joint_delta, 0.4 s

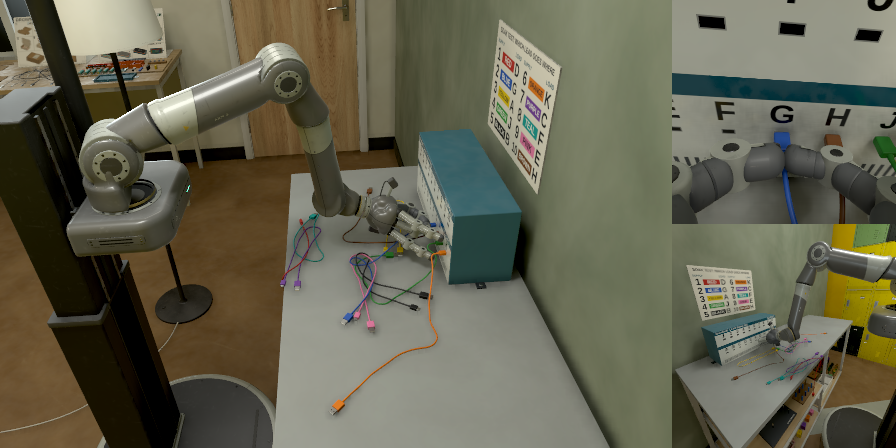R joints -14 67 11 103 46 -75 94, 764 181 72, 94 -4 -35, -3 -100 3, 0, tips 0 -12 157, 30 110 168, 0 9 160, -30 111 168. Torso joints 890. Base. Camera 509 -1016 893, 0 83 -55, 100 -4 -5

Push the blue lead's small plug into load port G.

R501503497486495509494500t500504499i500500500m500494498r500499501 B500500500
